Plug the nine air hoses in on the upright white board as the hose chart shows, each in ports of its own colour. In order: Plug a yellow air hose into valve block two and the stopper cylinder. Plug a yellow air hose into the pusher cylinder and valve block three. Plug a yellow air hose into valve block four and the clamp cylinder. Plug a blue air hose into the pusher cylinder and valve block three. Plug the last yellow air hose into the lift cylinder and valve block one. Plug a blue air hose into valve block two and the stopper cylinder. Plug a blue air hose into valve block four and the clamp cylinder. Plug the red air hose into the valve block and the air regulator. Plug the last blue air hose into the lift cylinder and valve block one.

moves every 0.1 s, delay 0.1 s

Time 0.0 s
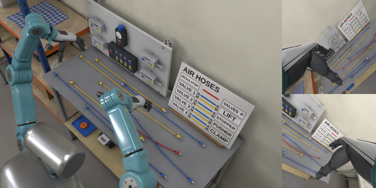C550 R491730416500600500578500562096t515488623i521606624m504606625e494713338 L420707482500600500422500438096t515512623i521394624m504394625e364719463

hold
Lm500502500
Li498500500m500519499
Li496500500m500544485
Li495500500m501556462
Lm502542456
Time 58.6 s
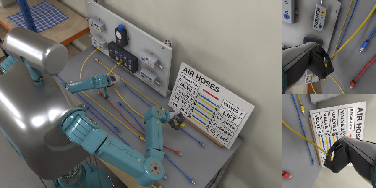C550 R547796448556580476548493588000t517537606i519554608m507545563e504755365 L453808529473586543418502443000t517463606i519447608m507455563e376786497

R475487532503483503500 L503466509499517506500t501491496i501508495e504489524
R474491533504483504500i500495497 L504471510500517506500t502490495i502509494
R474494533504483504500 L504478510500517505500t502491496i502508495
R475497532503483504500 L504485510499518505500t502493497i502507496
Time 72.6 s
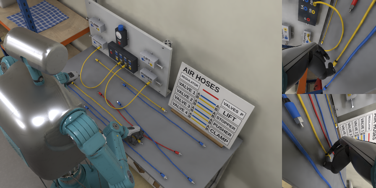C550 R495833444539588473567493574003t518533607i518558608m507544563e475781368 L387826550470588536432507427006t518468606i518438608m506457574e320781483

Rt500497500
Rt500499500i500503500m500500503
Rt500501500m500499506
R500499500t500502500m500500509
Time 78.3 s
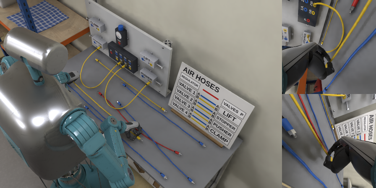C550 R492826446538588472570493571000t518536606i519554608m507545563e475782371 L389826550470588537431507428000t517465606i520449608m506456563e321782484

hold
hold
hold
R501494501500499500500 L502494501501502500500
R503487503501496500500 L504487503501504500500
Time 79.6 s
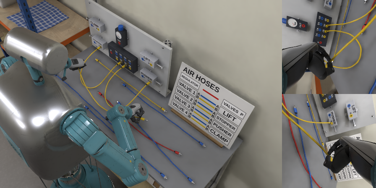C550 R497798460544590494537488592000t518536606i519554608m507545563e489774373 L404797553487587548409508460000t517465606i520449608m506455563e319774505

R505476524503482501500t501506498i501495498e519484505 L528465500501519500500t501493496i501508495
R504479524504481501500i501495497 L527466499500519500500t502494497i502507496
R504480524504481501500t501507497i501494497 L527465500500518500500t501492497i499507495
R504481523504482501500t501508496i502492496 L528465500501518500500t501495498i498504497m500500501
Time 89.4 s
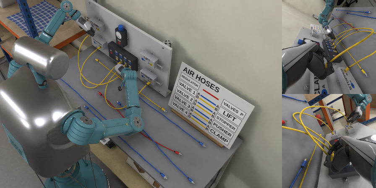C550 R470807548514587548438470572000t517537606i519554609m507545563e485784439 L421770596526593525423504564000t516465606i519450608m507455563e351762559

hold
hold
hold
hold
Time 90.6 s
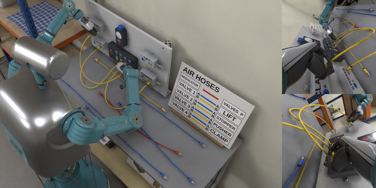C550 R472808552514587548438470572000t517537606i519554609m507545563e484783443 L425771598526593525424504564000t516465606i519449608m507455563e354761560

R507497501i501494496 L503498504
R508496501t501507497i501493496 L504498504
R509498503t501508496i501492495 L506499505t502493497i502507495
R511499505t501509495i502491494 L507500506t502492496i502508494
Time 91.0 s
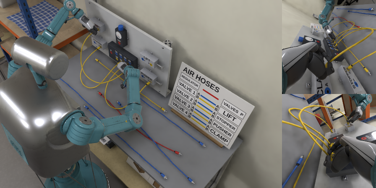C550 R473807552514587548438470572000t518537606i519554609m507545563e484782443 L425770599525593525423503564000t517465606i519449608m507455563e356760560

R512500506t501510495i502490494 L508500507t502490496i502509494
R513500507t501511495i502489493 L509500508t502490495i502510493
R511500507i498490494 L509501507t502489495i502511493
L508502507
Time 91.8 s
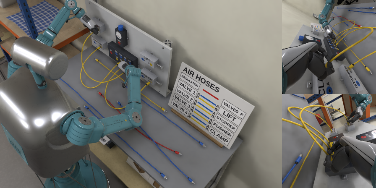C550 R475807553514587548437470572000t518537606i519554609m507545563e484781444 L427770600526593525423503564000t517465606i520449608m507455563e358758560

R501499498 L497500498
R499499498 L497500497
R499499498 Lt502490496i501509494
Lt502489495i502510493
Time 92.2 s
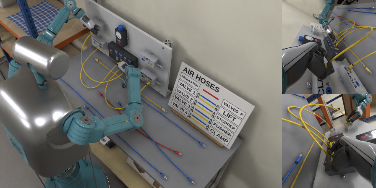C550 R475807553514587548438470573000t518537606i519554609m507545563e484781443 L426770600526593526423503564000t517465606i520450608m507455563e357759560

Rt501510495 Lt502489494
Rt501511494i502488492 Li502511492
L498500498
L499499499
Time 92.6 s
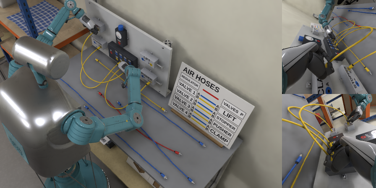C550 R475807553514587548438470573000t518537606i520554609m507545563e484781443 L426770600526593525423504564000t516465607i519450608m507455563e357759560

hold
hold
hold
L499499499
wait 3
R498500499t500510494 Li502510493
Rt500506496i500493494m500499503 Lt502493496i501505495m500500502
Rt500499499i499501497m499499506 Lt501499499i499495498m500501504
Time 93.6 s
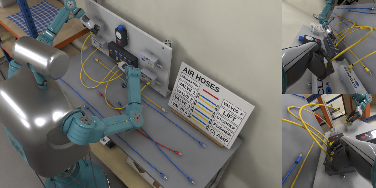C550 R475807553514587548438470573000t518537606i521554609m507545563e484781443 L426770600525593525423504564000t516465607i519450608m507455563e357759560

Rt499495501i498507499m499499510 Lt501502500i499489500m500501510
Rt499494501i498508499m500499509 Lt502504500i499489500m500501506
Ri498507500m500500506 L500500499
Rt500498500i498503500 Lt500502500i499498500m500500502
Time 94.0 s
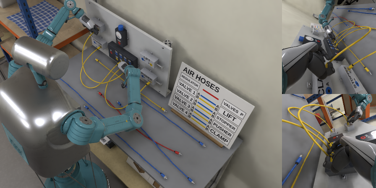C550 R474806552514587548438470572004t517533607i519561608m506543573e484781443 L426770600526593525423504564004t518467606i518439608m507457571e357759560

Ri499500500 Lm500500504
R500499499 L499499499i500501500
R499494496500502500500 L497494497500498500500
R499490493499504500500 L495489494501496500500
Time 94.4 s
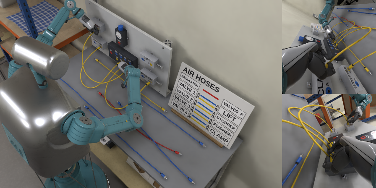C550 R474806552515587548438470573006t518532607i518562608m506544574e485781443 L426770599526593525423503564006t518468606i518438608m507457574e357759560

R501486487498507500500 L494487489501493500500
R503485481498510500500 L493488485501489500500
R507487475498514499500 L493493479501486500500
R511490471497517499500 L493501474501484500500
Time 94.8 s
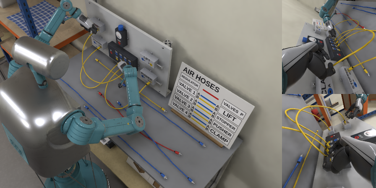C550 R475801545520588543447472580006t518532607i518562608m506544574e487782439 L423765594522593530416502554006t518468606i518438608m507457574e352761560

R515495468497518500500 L495510472501483499500
R517499468497518500500 L496518471501483499500
R517502468497518499500 L498522472501483499500
R517501468497518499500 L500525473501483500500
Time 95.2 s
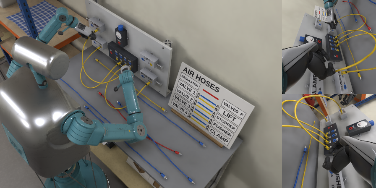C550 R482799532531589533470476592006t518532607i518562608m506544574e489786429 L420770583514592537405502531006t518468606i518438608m507457574e342769557

R517501468496518499500 L501527475501482500500
R518501468496518499500 L502530476501482500500
R517502468496518500500 L504532478501482499500
R517503468496518500500 L506533479501483499500
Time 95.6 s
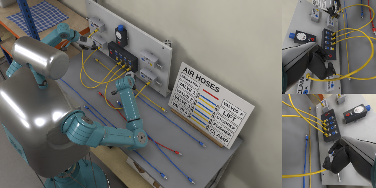C550 R490799517539590520495481598006t518532607i518562608m506544574e490789422 L421782572504591541400502505006t518468606i518438608m507457574e336776552

R519505469497517499500 L506534480502483500500
R519508471497517499500 L507534481502483500500
R521514474496517499500 L507533482502483500500
R522519479496516499500 L506531484501484500500
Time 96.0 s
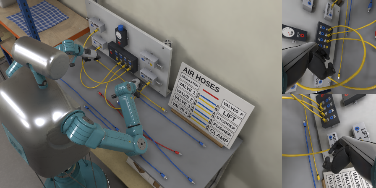C550 R498802504543590505520485597006t518532607i518562608m506544574e489792415 L423796564494590543402503479006t517468606i518438608m507457574e339786546

R521522484497513499500 L505526486501487500500
R518521488498511500500 L504521489501490500500
R513516492499508500500 L503514493501493500500
R508511496499505499500 L502509496501495500500
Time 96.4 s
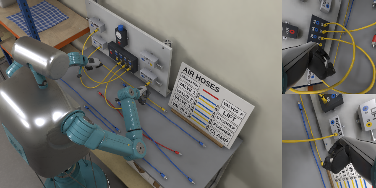C550 R506811497543590494538488592006t518532607i518562608m506544574e488794410 L425807559486590542408504462006t518468606i518438608m507457574e344794539

R503506499 L501505498
R501502500
hold
hold
hold
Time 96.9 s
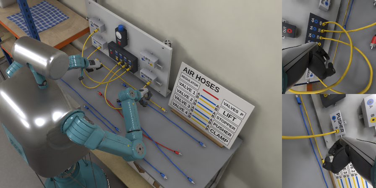C550 R508813496543590492540488591006t518532607i518562608m506544574e487794409 L425808558485589543409504459006t518468606i518438608m507457574e345795538

B500497500
B499489500
B497478500
B496468499
L501499498 B496459499
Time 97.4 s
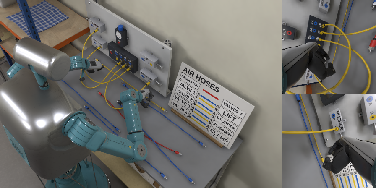C550 R511813493544590492540489591006t518532607i518562608m506544574e490794406 L428808555485589542409504459006t518468606i518438608m507457574e348795534

B495451500
B494444500
B493440499
B493437499
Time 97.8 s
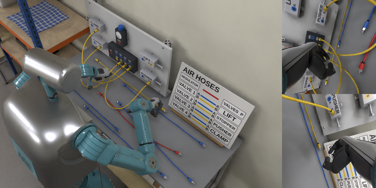C550 R524813476543590492540489591006t518532607i518562608m506544574e504794389 L442808538485589543409504459006t518468606i518438608m507457574e362795517

B493436499
B493436499
B493439499
B494444499
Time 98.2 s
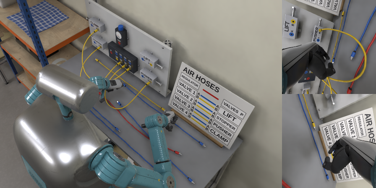C550 R543813453543590492541488591006t518532607i518562608m506544574e522794366 L461808515485589543409504460006t518468606i518438608m507457574e380795495

B495450500
B495457500
B496465500
B497475499
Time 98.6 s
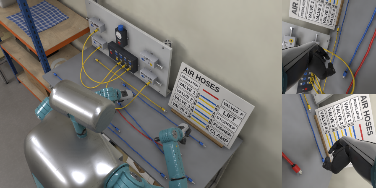C550 R558813434543590492541488591006t518532607i518562608m506544574e536794348 L475808497485589543408504460006t518468606i518438608m507457574e395795477

B499486499
hold
hold
hold
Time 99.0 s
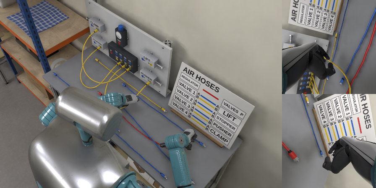C550 R563813428543590492541488590006t518532607i518562608m506544574e541794342 L480808491485589543408504460006t518468606i518438608m507457574e400795472

hold
hold
hold
R501501502500502500500 L500500500500498500500
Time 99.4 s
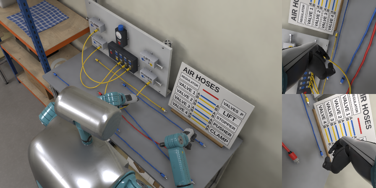C550 R562813429543590492541488590006t518532607i518562608m506544574e541794342 L480808491485589543408504460006t518468606i518438608m507457574e400795472

R503502504499504500500 L500500500500496500500
R506503507499507500500 L500501501501493500500
R509505510498510499500 L499501502501490500500
R510506514498512499500 L500501502501488499500
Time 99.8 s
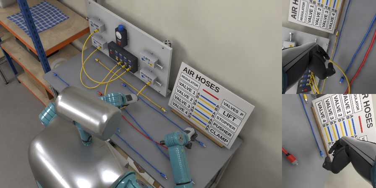C550 R564814430543590488546489588006t518532607i518562608m506544574e540795346 L480808491483589542411504455006t518468606i518438608m507457574e402796471

R512507515498514500500 L500501502501486499500
R513509515498513500500 L500502502501486500500
R513510513498512499500 L500501502502488500500
R514512511498509499500 L500501501502491500500
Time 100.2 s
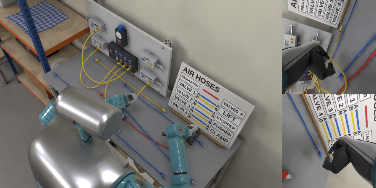C550 R568817436540589478562492578006t518532607i518562608m506544574e537794357 L480809492476589539421506439006t518468606i518438608m507457574e407798469

R514514509499506499500 L499501501501493500500
R514514507500504500500 L499500501500495500500
R512513505500502500500 L500500501500497500500
R509510503500501500500
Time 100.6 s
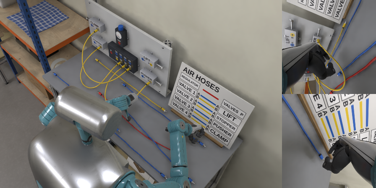C550 R574822440538588471570493571006t518532607i518562608m506544574e535793364 L479809493472588538429507430006t518468606i518438608m507457574e410799467

R505507502 L500501500500499500500
R502503501
hold
R500500500
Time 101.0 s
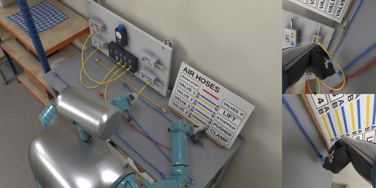C550 R577825441537588471571493570006t518532607i518562608m506544574e535792365 L479809493471588537430507429006t518468606i518438608m507457574e411799467

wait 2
R500503500
R500507500
R500511501
R501514501500500499500
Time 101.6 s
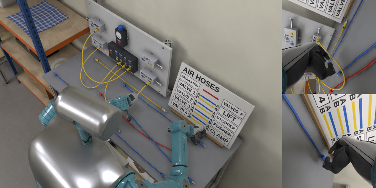C550 R577827441537588471571493570006t518532607i518562608m506544574e535793365 L479809493471588537430507429006t518468606i518438608m507457574e411799467

R500515501
R500513500
R500510500
R500506500
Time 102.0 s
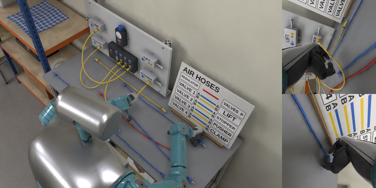C550 R577833441538588471571493570006t518532607i518562608m506544574e533794365 L479809493471588537430507429006t518468606i518438608m507457574e411799467

hold
R500502500t501501500
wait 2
Rt501505500i501495500
hold
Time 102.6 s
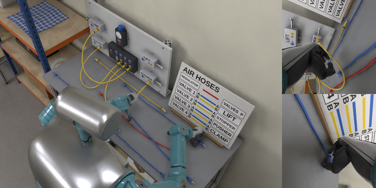C550 R577834441538588471571493570005t517532606i518562608m506544574e533794365 L479809493471588537430507429006t518468606i518438608m507457574e411799467

hold
Ri500495500
hold
Ri500495500
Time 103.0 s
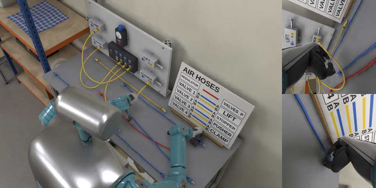C550 R577834441538588471571493570000t517537606i519556608m506544574e533794365 L479809493471588537430507429006t518468606i518438608m507457574e411799467

Rt500500499i500498499
Rt501505497i501494497m500500497
Rt501509495i502491494
Ri502490494m500500497
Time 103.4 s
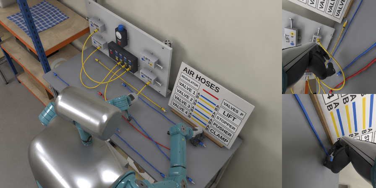C550 R577834441538588471571492570000t518536606i519555608m506544573e533794365 L479809493471588537430507429006t518468606i518438608m507457574e411799467

R500500499i502491495m500500497
R500498499t501509496m500500497
R500495499t501508497i501492496m500500497
R500490500t500505498i499495498m500500497
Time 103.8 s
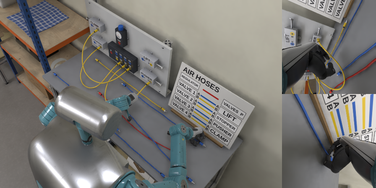C550 R577834441538588471571493570000t518537606i520554607m506544569e533794365 L479809493471588537430507429006t518468606i518438608m507457574e411799467

R501486501t500504498m500500497
R501484501i501495498m500500497
R500486500m500500497
R500489500e505496500
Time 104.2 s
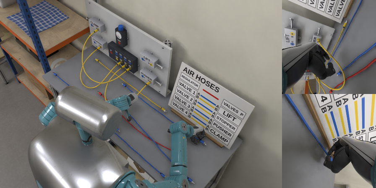C550 R577828441538588471571493570000t517537606i519554608m506544565e534793365 L479809493471588537430507429006t518468606i518438608m507457574e411799467

R500493500e505496500
R500497500m500501498
hold
hold
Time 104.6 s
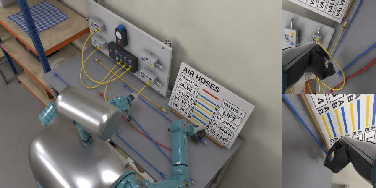C550 R577825441538588471571493570000t518536606i519554608m506544563e536792365 L479809493471588537430507429006t518468606i518438608m507457574e411799467

R502496496499500500500 L503500500
R505490492498500498500 L507500500
R510482485496500496500 L513500501
R514476480495500495500 L518500502
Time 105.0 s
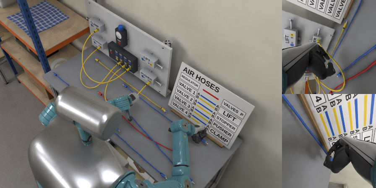C550 R579822439540586469570493571000t518536606i519554608m506545562e537792364 L481809493471588537430507429006t518468606i518438608m507457574e412799467

R517469474494500494500 L523501503
R519464471493500493500 L526501503
R521462469492500493500t501505498i501495497 L528502503
R521462469491500493500t501507497i501494496 L529503503
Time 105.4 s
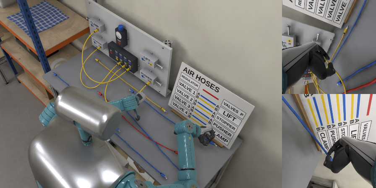C550 R586808427548579462569492572000t518536606i519554608m506545562e543789358 L491810494471588537430507429006t518468606i518438608m507457574e421798466

R521462469491500493500i502493496 L528503504
R521463470492500492500i501494497 L527504504
R520466472493500493500t501505498i501495497 L526508505
R518469475494501494500t500505498e514483484 L524512505
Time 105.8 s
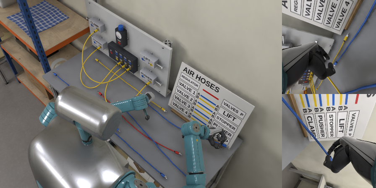C550 R596792414556568453568493573000t518537606i519554608m506545562e550783351 L503812496470588537430506429006t518468606i518438608m507457574e431795465

R514475480495501495500 L520515505
R511481485495500496500 L516515505
R507488490497500497500 L511513504
R505492494498500498500 L507509503
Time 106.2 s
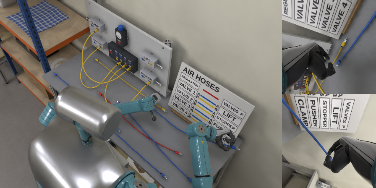C550 R602782406560561449568494573000t518537606i519554608m506545562e555777345 L511818498470588537430507429006t517468606i518438608m507457574e437794463

R502496497 L502505501
hold
L500501500
hold
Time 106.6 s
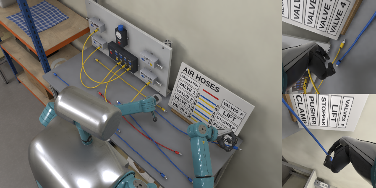C550 R602781404561560448568494573000t518537606i519554608m506545562e555776344 L512819498471588537430507429006t517468606i518438608m507457574e438794462

L500500500
L500501501
L501505502500501500500
L503511504500503500500
L504517506500504500500
